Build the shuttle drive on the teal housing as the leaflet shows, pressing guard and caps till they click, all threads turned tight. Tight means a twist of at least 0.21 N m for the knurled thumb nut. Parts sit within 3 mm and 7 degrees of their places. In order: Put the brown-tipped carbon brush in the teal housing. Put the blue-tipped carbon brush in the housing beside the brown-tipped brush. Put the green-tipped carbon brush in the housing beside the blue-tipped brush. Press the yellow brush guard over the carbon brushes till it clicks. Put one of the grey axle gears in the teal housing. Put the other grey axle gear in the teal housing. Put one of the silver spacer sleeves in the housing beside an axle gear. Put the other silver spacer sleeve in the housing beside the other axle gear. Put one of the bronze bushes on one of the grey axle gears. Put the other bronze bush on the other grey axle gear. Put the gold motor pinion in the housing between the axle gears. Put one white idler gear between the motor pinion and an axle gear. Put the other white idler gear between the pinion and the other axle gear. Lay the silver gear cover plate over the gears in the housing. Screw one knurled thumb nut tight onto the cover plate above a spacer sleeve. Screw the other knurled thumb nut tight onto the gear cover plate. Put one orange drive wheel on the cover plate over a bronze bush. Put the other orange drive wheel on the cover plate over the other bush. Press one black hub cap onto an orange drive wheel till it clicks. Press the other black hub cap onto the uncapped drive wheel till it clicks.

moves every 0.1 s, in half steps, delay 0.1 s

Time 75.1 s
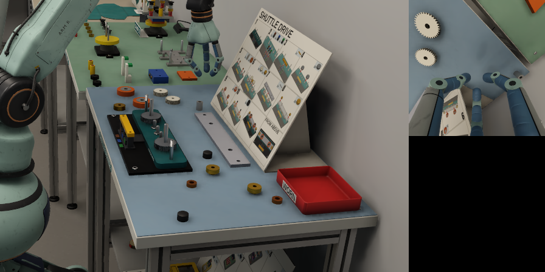C524 R513641691516599504589483543027t500478647i519511647m481511647e445562626

R571508572502498494500
R577508564502498494500
R574510552502498494500
R563512542502500494500
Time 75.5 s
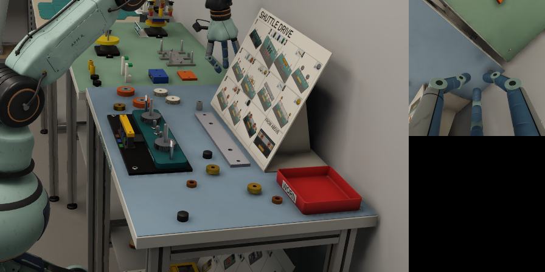C524 R529642705519598505588481544027t500478647i519511647m481511647e456582640

R550516533
R532526517
R517530507
R506516502
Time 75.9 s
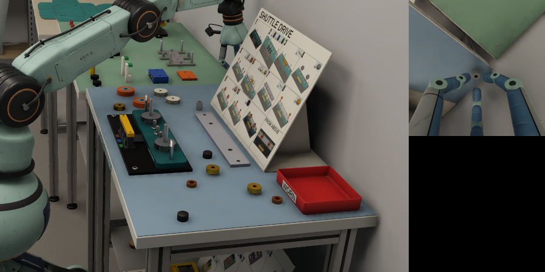C524 R536646710521598505588479543027t500478647i519511647m481511647e461598646

R502506501501500498500
hold
hold
hold
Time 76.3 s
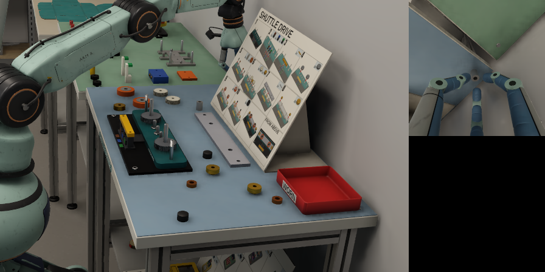C524 R536648710521598506588478543027t500478647i519511647m481511647e461598646

R504514498
R505530496
R505532496
R501524498
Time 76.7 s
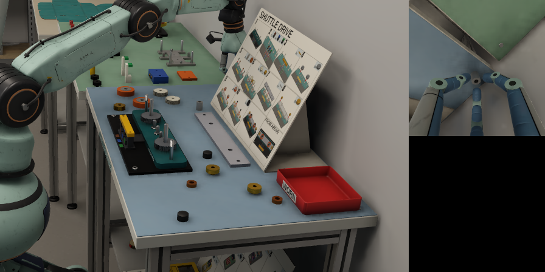C524 R537652710521598506588478543027t500478647i519511647m481511647e462598646

R500514500
hold
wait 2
Rt500506500i495497500m505497500
hold
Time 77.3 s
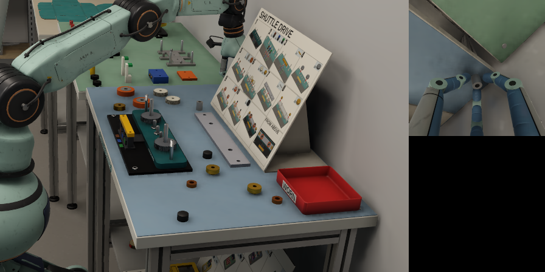C524 R537654709521598506588478543027t500478647i518511647m481511647e462597645

Rt500506500i495497500m505497500
Rt500506500i495497500m505497500
Rt500506500i495497500m505497500
Rt500502499i497498499m503498499
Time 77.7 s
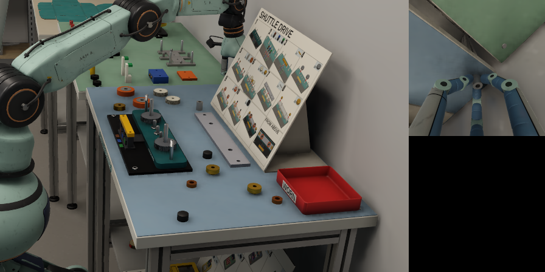C524 R537654709521598506587478543015t500485647i514508648m486508648e462597645

Rt500506496i491495494m508495494
R500502500t500511493i485491490m514492490
Rt500514493i483490489m517490489
Rm516491491
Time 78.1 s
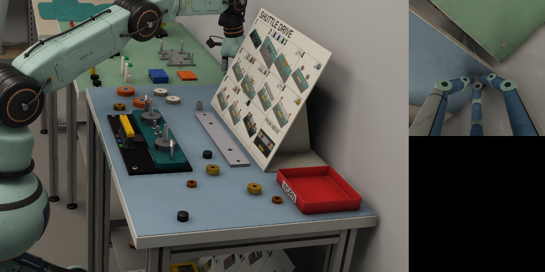C524 R537655709521598506588478543012t500486646i512507647m488507646e462597645

R500492500
R500478500
R497456498
R493432493
